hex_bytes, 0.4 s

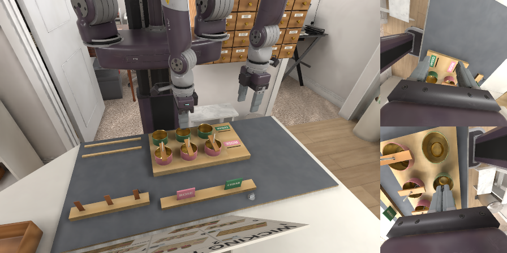R -18 419 547, 0 100 0, -24 0 97, 6. L 210 359 594, -1 100 0, 39 1 -92, 64. Base. Camera 513, 1 62 79, 100 -1 0

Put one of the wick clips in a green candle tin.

8077FF854800800800F2C800800800800800800506800800800
